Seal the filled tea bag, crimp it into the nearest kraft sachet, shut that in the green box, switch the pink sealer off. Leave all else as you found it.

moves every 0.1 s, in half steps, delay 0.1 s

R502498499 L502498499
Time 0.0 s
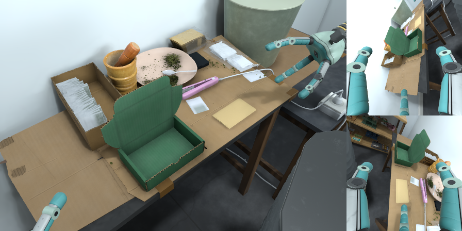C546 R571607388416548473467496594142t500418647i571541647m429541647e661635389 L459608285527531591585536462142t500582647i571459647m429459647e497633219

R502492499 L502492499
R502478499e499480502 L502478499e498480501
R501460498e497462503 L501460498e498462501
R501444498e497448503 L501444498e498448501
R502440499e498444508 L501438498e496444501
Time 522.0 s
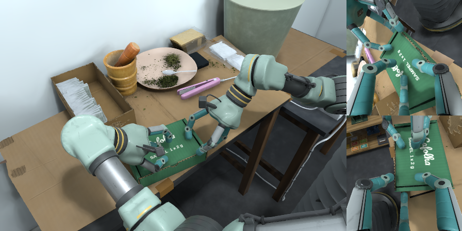C546 R516643358445578470502537593053t500466647i530517647m470517647e613622382 L490639352556572541521536409041t500528647i524486646m475485647e508608280

hold
hold
hold
hold
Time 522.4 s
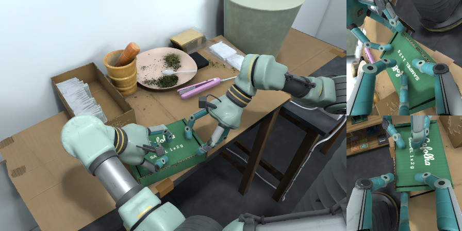C546 R516643358445578470502537593053t500466647i530517647m470517647e613622382 L490639352556572541521536409041t500528647i524486646m475485647e508608280

Lm488503502
Lm488503503
Lt500503501
hold
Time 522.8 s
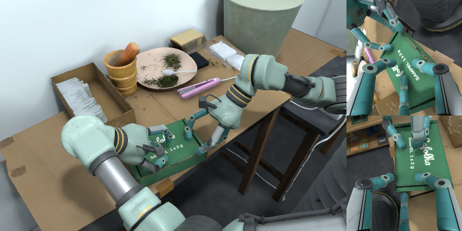C546 R516643358445578470502537593053t500466647i530517647m470517647e613622382 L490638352556572541521536409041t500528647i524486646m475485647e508608280

hold
hold
Lm488503502
hold
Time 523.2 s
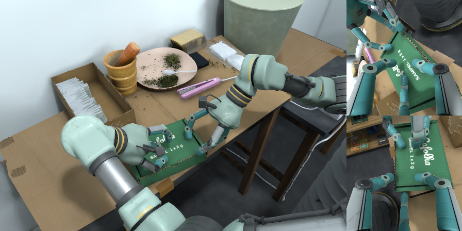C546 R516643358445578470502537593053t500466647i530517647m470517647e613622382 L490638352556572542521536409041t500528647i524486646m476486647e508608279

hold
hold
hold
Lt500502500
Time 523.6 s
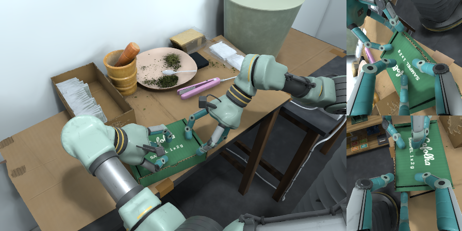C546 R516643358445578470502537593053t500466647i530517647m470517647e613622382 L490638352556572542521536409041t500528647i524486646m476486647e508608279

Lm488503501
hold
hold
hold
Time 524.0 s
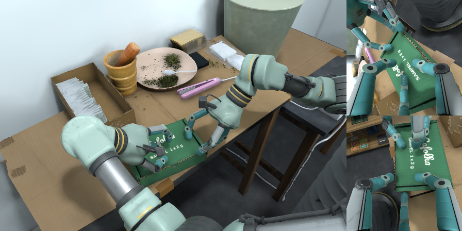C546 R516643358445578470502537593053t500466647i530517647m470517647e613622382 L490639352556572542522536409041t500529646i524486646m475486646e508608279

hold
hold
Lt500501501
hold
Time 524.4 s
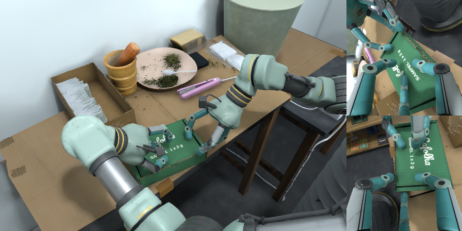C546 R516643358445578470502537593053t500466647i530517647m470517647e613622382 L490639352556572542521536409041t500528646i524486646m475486646e508608279

hold
L504510499m489503502
hold
hold
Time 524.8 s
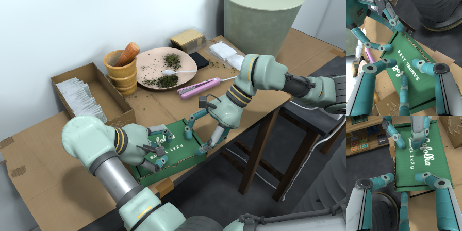C546 R516643358445578470502537593053t500466647i530517647m470517647e613622382 L490639352556572542521536409041t500528646i524486646m475486646e508608279

Lt500501501
hold
Lm489504502
hold
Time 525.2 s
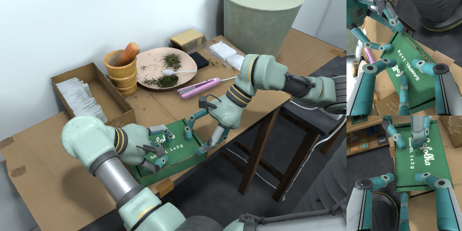C546 R516643358445578470502537593053t500466647i530517647m470517647e613622382 L490639352556572542521536409040t500528646i524486646m475485646e508608279

Lt500502501
hold
hold
hold
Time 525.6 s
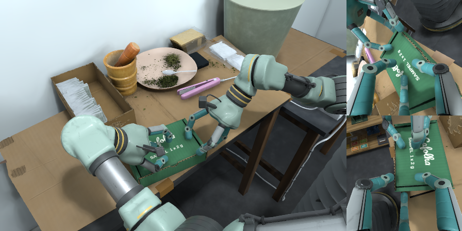C546 R516643358445578470502537593053t500466647i530517647m470517647e613622382 L490639352556572542521536409040t500528647i524486646m475486646e508608280

hold
hold
Lm489504503
hold
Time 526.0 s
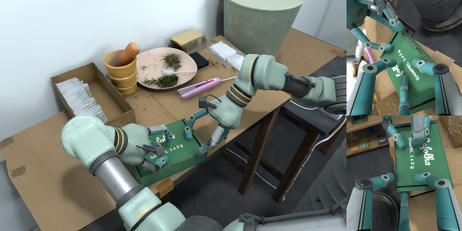C546 R516643358445578470502537593053t500466647i530517647m470517647e613622382 L490639352556572542521536409040t500528647i524486646m475486646e508608280

hold
Lm489504502
hold
hold
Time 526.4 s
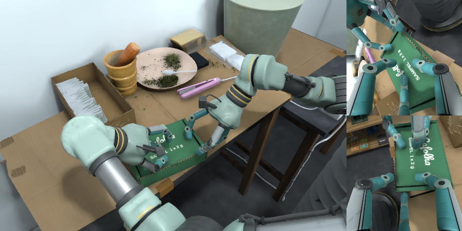C546 R516643358445578470502537593053t500466647i530517647m470517647e613622382 L490638352556572542522536409040t500528647i524486646m476486647e508608279

hold
hold
hold
hold
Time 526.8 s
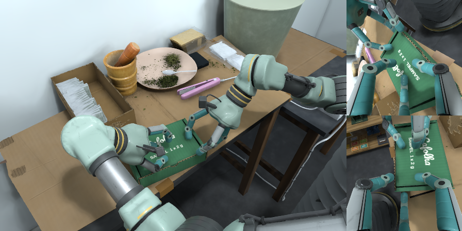C546 R516643358445578470502537593053t500466647i530517647m470517647e613622382 L490638352556572542522536409040t500528647i524486646m476486647e508608279

hold
hold
Lm489504501
hold
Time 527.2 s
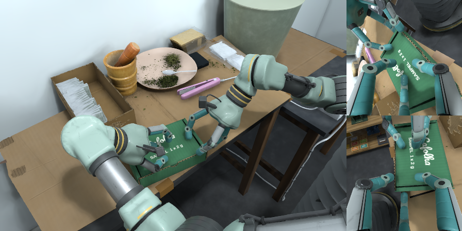C546 R516643358445578470502537593053t500466647i530517647m470517647e613622382 L490638352556572542522536409040t500528647i524486646m476486647e508608279

hold
hold
hold
hold
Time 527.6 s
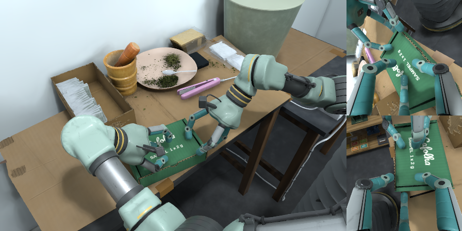C546 R516643358445578470502537593053t500466647i530517647m470517647e613622382 L490638352556572542521536409040t500528647i524486646m475486647e508608279

hold
hold
hold
hold
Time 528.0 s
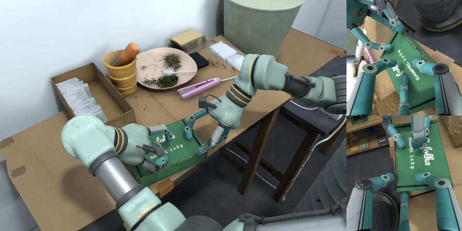C546 R516643358445578470502537593053t500466647i530517647m470517647e613622382 L490638352556572542521536409040t500528647i524486646m475486647e508608280

hold
hold
Lt500501500
hold
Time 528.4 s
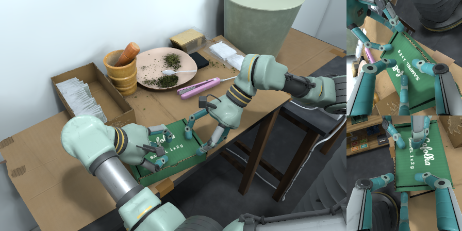C546 R516643358445578470502537593053t500466647i530517647m470517647e613622382 L490638352556572542521536409040t500528647i524486646m475486647e508608280

hold
Lm490504501
Lm490504502
hold
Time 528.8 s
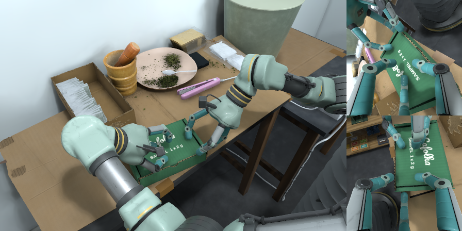C546 R516643358445578470502537593053t500466647i530517647m470517647e613622382 L490639352556572542521536409040t500528646i524486646m475486646e508608279

hold
hold
hold
hold
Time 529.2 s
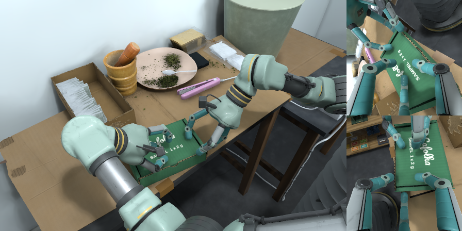C546 R516643358445578470502537593053t500466647i530517647m470517647e613622382 L490639352556572542521536409040t500528646i524486646m475486646e508608279

hold
Lt500501501
hold
hold
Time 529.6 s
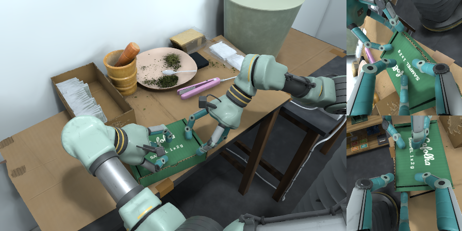C546 R516643358445578470502537593053t500466647i530517647m470517647e613622382 L490639352556572542522536409040t500528646i524486646m475486646e508608279

hold
hold
hold
hold
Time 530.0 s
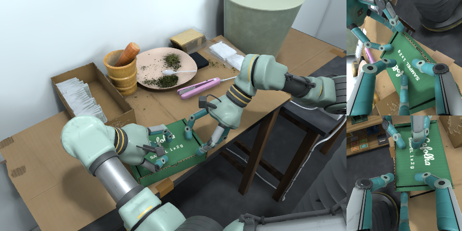C546 R516643358445578470502537593053t500466647i530517647m470517647e613622382 L490639352556572542521536409040t500528647i524486646m475486647e508608279

Lm490505502
hold
hold
hold
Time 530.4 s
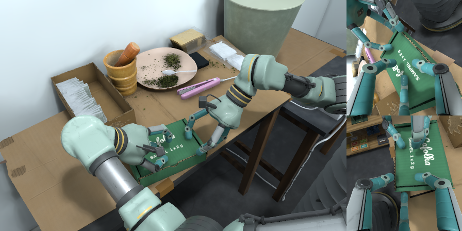C546 R516643358445578470502537593053t500466647i530517647m470517647e613622382 L490638352556572542521536409040t500528647i524486646m475486647e508608279

R506488502 L506500500
R511476505 L507488498
R520456510 L506470495
R527440516504498501500 L503452490498496499500i501500500m492503501
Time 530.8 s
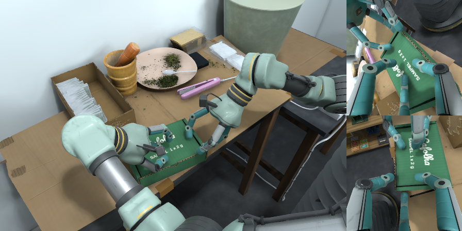C546 R516641358445578470502537593053t500466647i530517647m470517647e613622383 L490638352556572542521536409041t500529647i524486646m474487647e507608279

R528440533512492501500 L491446474500486500500m497500500
R523452550520484502500t500501500i499499500m501499500 L479448458500476500500t500501499i502499500m505496499
R515472563529478502500 L465460442500468500500m507496498e498492435
R510488565530474503500 L457466435502462501500t500501500m505496499e504496430
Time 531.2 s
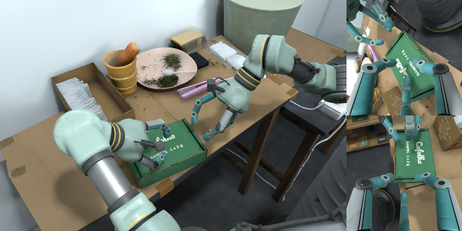C546 R520632364445579473498531595052t500466647i530517647m471517647e614617390 L488630348553572545528535411045t500529647i525486646m468489648e505604272

R507498567532474503500i499500500 L452472430502460499500t500501500e507496427
R505500566532474503500i499500500m501500500 L453470428502460499500t500501500i501499500e509492428
R505498566534474504500t500501500 L453470428500460500500t500501500
R505498566534474504500i499499500 L454470430500458500500t500502500i502499500m499499500
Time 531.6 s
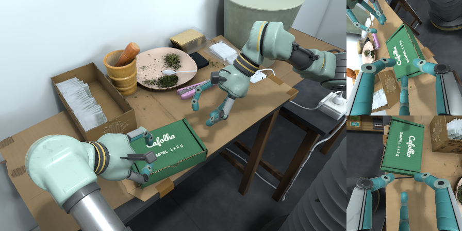C546 R521631376447583480482512598050t500467647i529517647m471516647e615613397 L479625336540571557549536421045t500530647i526485647m473485647e507603258

R507500569534474504500t500504499i495497498m505497498 L454472430500458500500
R505500566532474503500t500501500i499500500m501500500 L454472430500458500500t500502500e515488442
R505500566532474505500t500503499i496498499m504497499 L454472430500460500500m499499500e516490446
R505498566532474505500t500499501i501500501m499500501 L454470430502460501500t500501500i501499500m499499500e517490451
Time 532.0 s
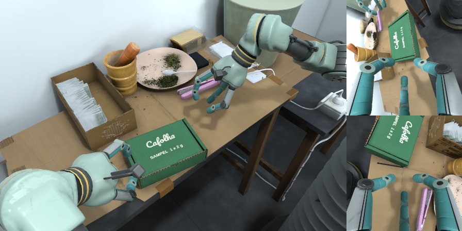C546 R522631389448585489465491593044t500470646i526515646m474515646e617609402 L470620324524571566568536436049t500532647i528484647m472484647e509600245

R507500567534474504500 L455472433502462501500e516490455
R505498566534474504500t500499500i501500500m500500501 L460472438500464500500e513488462
R505502566534474504500t500501500m500501500 L470480452501470498500i501500500
R507500567532474505500i499500500m501499500 L481484467500480500500
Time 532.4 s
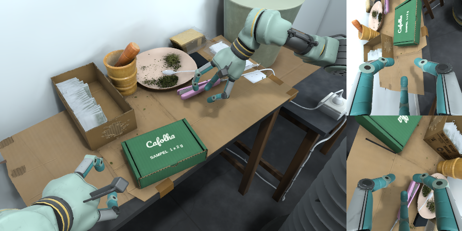C546 R523632401447585498451471582045t500469647i526515646m474515647e619607406 L461615312507571570581536455051t500533647i529483647m471483647e513599236

R507500567534474506500m500500499 L491492483500490500500
R507500567534474504500m501499500 L498494493
R505500566534474504500t500501500m500501500
R505500566532474503500m501500500
